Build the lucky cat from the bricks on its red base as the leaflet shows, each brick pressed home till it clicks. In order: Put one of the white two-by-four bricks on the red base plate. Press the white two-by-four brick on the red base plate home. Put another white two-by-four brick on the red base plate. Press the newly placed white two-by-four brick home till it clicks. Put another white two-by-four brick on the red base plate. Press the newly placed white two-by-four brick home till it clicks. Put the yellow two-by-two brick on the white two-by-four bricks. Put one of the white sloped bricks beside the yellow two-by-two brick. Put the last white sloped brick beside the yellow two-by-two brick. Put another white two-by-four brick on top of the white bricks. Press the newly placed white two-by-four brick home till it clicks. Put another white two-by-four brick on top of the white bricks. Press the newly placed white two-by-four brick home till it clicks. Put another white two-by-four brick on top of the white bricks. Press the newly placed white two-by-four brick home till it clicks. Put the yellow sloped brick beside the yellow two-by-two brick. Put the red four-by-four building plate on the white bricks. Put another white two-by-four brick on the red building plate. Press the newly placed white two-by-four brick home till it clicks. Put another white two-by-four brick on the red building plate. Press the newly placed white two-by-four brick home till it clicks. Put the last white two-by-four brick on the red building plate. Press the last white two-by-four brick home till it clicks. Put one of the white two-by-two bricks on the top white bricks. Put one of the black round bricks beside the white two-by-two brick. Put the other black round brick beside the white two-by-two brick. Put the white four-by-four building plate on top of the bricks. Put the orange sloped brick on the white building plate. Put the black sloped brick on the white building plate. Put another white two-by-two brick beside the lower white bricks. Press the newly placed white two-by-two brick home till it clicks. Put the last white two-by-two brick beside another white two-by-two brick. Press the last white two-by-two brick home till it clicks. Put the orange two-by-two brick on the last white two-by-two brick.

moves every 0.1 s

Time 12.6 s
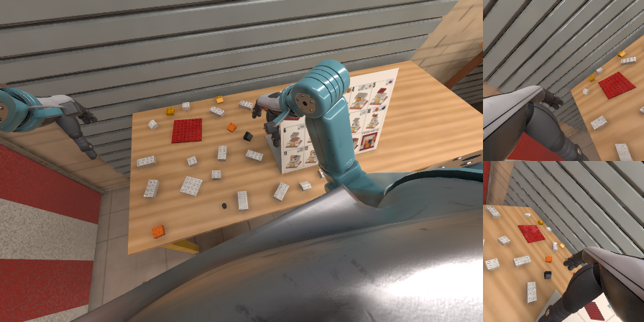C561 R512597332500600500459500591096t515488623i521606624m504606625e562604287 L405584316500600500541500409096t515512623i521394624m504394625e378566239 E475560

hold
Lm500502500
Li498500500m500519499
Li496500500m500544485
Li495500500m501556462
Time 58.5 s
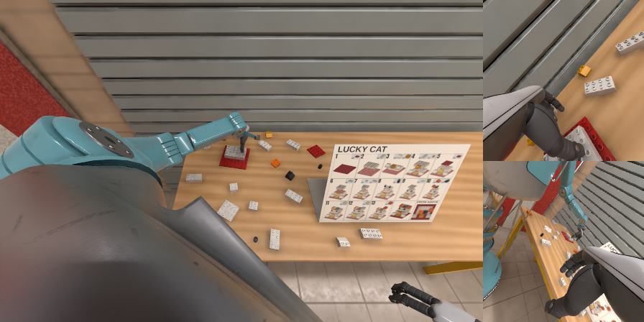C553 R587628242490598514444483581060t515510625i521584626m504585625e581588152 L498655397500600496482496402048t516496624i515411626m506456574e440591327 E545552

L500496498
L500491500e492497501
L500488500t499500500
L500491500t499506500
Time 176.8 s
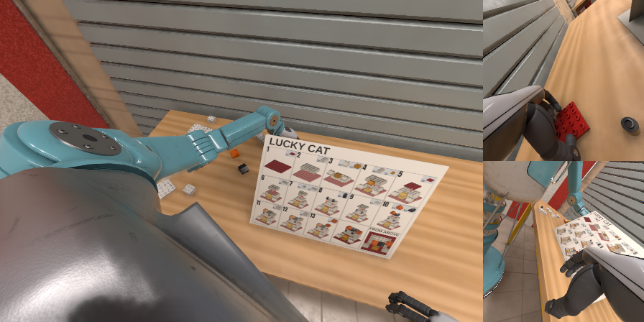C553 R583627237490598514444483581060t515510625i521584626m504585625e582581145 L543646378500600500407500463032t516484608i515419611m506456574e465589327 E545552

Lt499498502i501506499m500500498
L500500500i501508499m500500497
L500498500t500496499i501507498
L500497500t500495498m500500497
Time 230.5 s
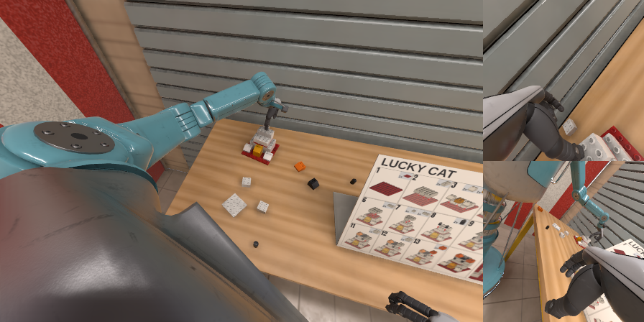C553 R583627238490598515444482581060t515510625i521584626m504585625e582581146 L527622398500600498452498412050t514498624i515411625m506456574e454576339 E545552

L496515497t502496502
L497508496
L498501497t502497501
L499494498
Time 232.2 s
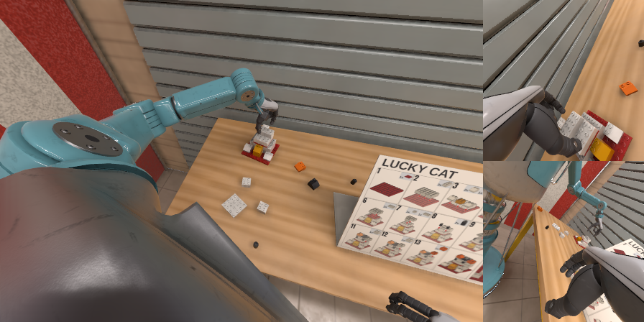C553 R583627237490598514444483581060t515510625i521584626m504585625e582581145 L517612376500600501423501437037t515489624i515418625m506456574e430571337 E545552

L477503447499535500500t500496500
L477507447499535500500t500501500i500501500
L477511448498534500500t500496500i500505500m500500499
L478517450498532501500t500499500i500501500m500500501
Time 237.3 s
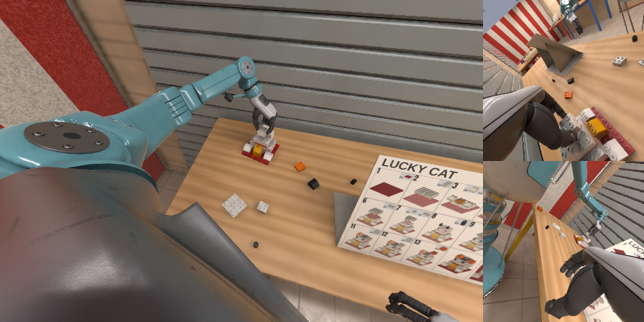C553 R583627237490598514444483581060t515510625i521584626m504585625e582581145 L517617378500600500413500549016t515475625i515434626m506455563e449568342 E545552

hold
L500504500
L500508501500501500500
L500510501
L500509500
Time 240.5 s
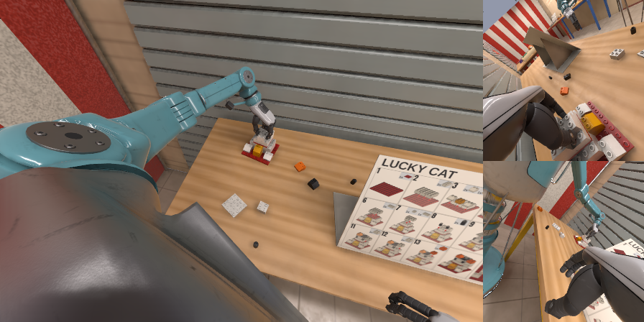C553 R583627237490598514444483581060t515510625i521584626m504585625e582581146 L517625379500600500413500550015t515474624i515434625m506455563e452570341 E545552

Lt501500500i500501500
L501500500t500501500i500499500
L500499500t500501500i500498500
L500498500t499501500
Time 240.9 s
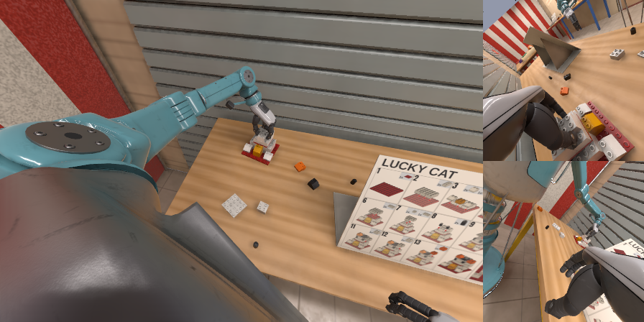C553 R583627237490598514444483581060t515510625i521584626m504585625e582581145 L517624379500600500413500550018t515477624i515432626m506455563e452570341 E545552

L500497500
L500490500
L502482499
L510479496500497500500t500499500i500499500m500500501
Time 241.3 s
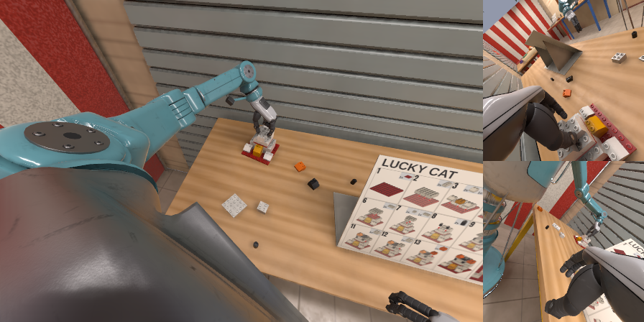C553 R583627237490598514444483581060t515510625i521584626m504585625e582581145 L518619379500600500413500550019t514477625i515431626m506455563e451569342 E545552

L520483492500492500500m500501505e497496502
L534496486500482500500t501499500m500501506
L546509480500473500500m500500506
L552518477500470499500m500502504
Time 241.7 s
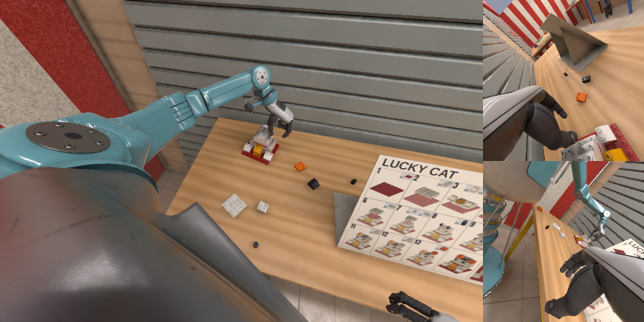C553 R583627237490598514444483581060t515510625i521584626m504585625e582581145 L533618372499600500402499522018t515476625i515430626m506456569e452570341 E545552

L552521478500470499500t500499500m500502504
L547523481500473499500m500501504
L539523484500479499500m500499504
L525521489501487499500
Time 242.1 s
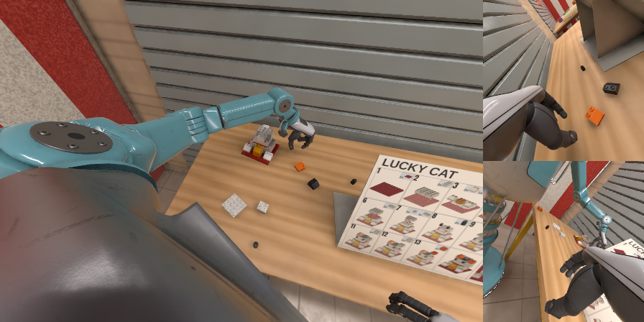C553 R583627237490598514444483581060t515510625i521584626m504585625e582581145 L551628364500600499401500488017t515476625i515430626m507457573e460577337 E545552

L513516494
L505509498
L502503499500500500500
hold
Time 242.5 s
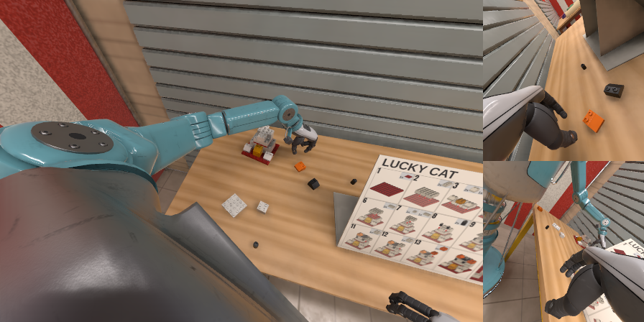C553 R583627237490598514444483581060t515510625i521584626m504585625e582581145 L554631363500600500401500485017t515476625i515430626m507457574e463579335 E545552

L500500500
B500499499
B502497490
B506493474
B509489457
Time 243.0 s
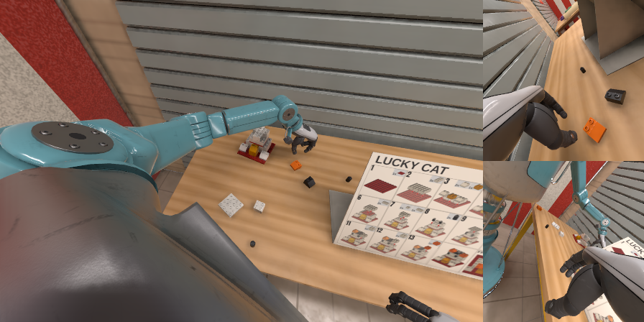C553 R583627237490599514444483581060t515510625i521584626m504585625e583581145 L554631363500600500401500485017t515476625i515430626m507457574e464579335 E545552

B510486445
B511484441
B511485444
B509487453
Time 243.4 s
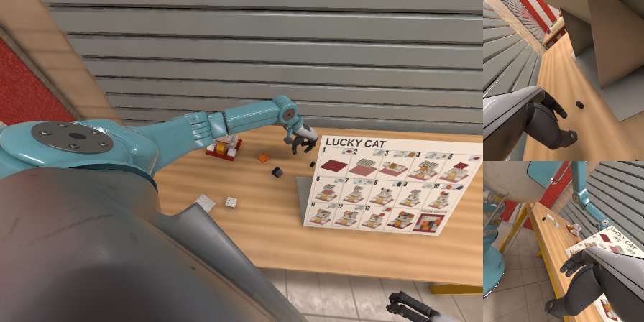C553 R583627237490598514444482581060t515510625i521584626m504585625e582581145 L554631363500600500401500485017t515476625i515430626m507457574e463579335 E545552

B506491467
B503496484
hold
hold
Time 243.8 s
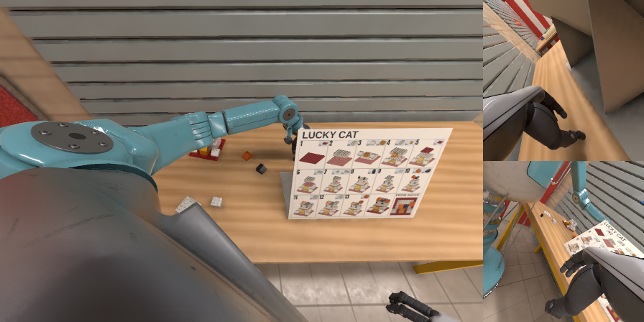C553 R583627237490598514444482581060t515510625i521584626m504585625e582581145 L554631363500600500401500485017t515476625i515430626m507457574e463579335 E545552

hold
hold
hold
hold
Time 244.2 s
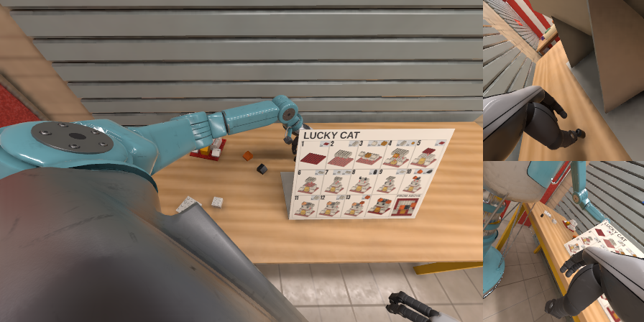C553 R583627237490598514444483581060t515510625i521584626m504585625e582581145 L554631363500600500401500485017t515476625i515430626m507457574e463579335 E545552

L497506501
L495513502500499500500
L496518502
L498520500
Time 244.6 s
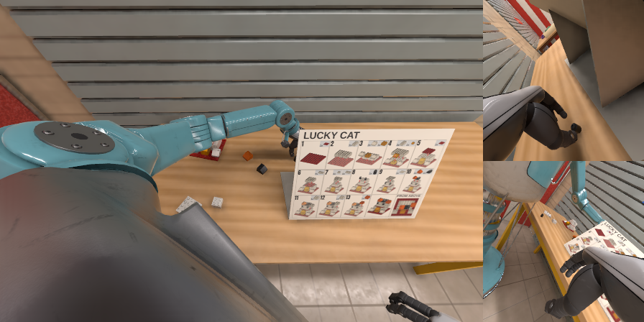C553 R583627237490598514444483581060t515510625i521584626m504585625e582581145 L552637364500600500401500484017t515476625i515430626m507457574e463581334 E545552

L500518500
L500514500
L500508500
hold
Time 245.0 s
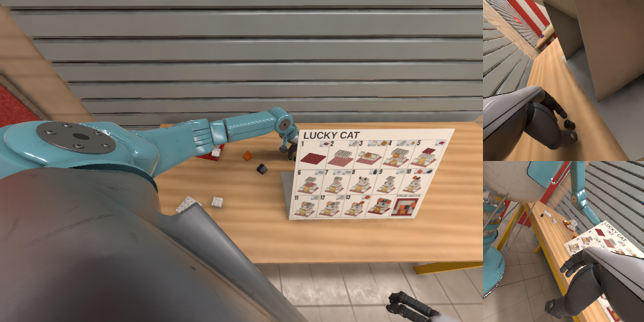C553 R583627237490598514444483581060t515510625i521584626m504585625e582581145 L552642364500600500401500484017t515476625i515430626m507457574e464583333 E545552

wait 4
L499500500
hold
hold
hold
Lt500495500i500507500
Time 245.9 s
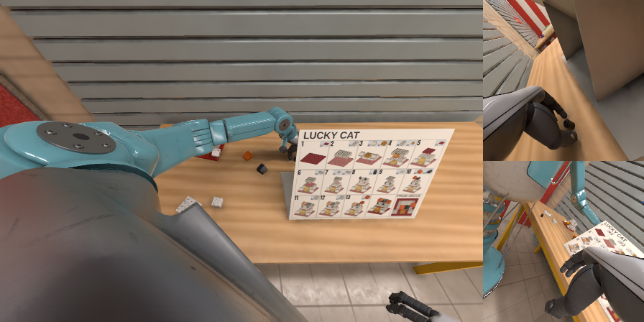C553 R583627237490598514444483581060t515510625i521584626m504585625e582581145 L552642364500600500401500484017t515476625i515430626m507457574e463583333 E545552

hold
Lt500495500i500507500
Lt500495500i501507500
Lt500496500i501507500
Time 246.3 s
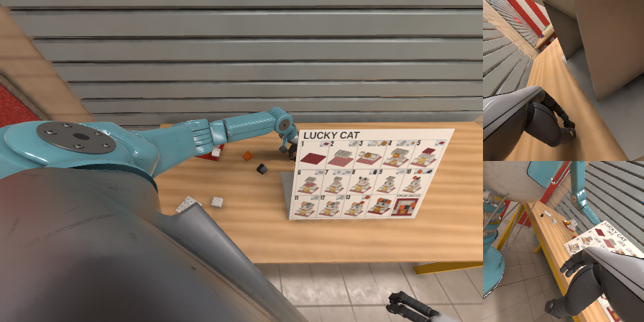C553 R583627237490598514444483581060t515510625i521584626m504585625e582581145 L552642364500600500401500484008t515470625i515438626m507457574e463583333 E545552

Lt500495500i501507500
Lt500499499i500503499
Lt500495499i501506498m500500499
Lt500493498i501508497m500500497
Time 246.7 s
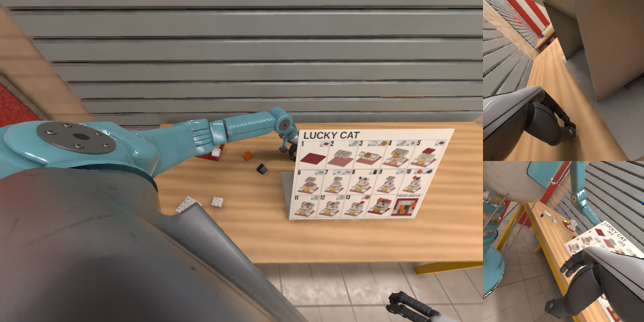C553 R583627237490598514444483581060t515510625i521584626m504585625e582581145 L552642364500600500401500484005t515469625i516442626m507457574e463583333 E545552

Lt501492498i501507498
L500496501t501492498i501508498m500500497
L499487501m500500497
L494477506500496500500m500500497
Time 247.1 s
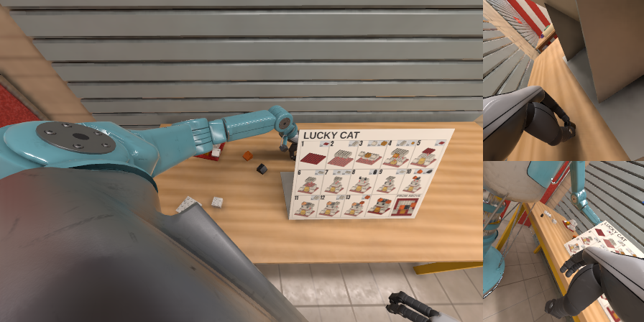C553 R583627237490598514444483581060t515510625i521584626m504585625e582581145 L552639364500600500401500484004t515468624i516442626m507457571e463582333 E545552

L486469514500488500500
L479465522499479500500m500500497
L473463527499471500500
L471465529500467500500
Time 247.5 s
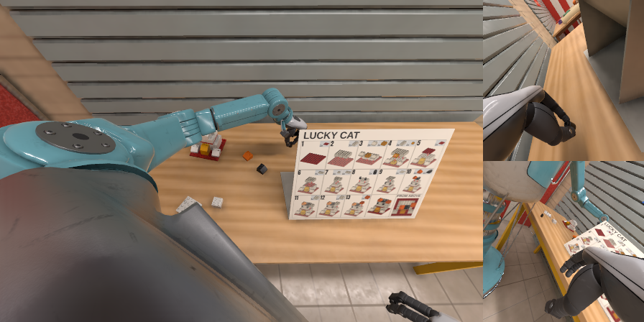C553 R583627237490598514444483581060t515510625i521584626m504585625e582581145 L544625372500600500410500457004t515468625i516442626m507456567e454578337 E545552

L471467530500465500500m500500497
L472472529500467500500
L474477527500471500500
L479485522500478501500
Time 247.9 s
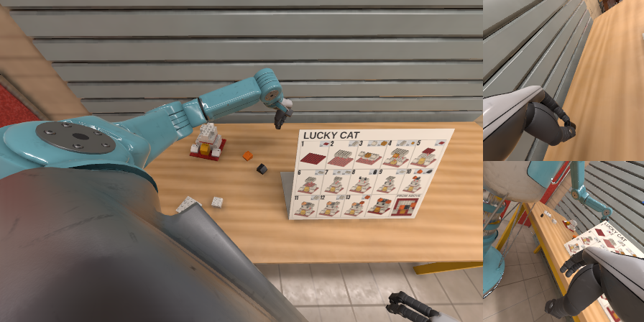C553 R583627237490598514444483581060t515510625i521584626m504585625e582581145 L532613385501600500440500420004t515468625i516442626m507456565e449575339 E545552

L486494515500486501500
L492501508500493500500
hold
L499501501
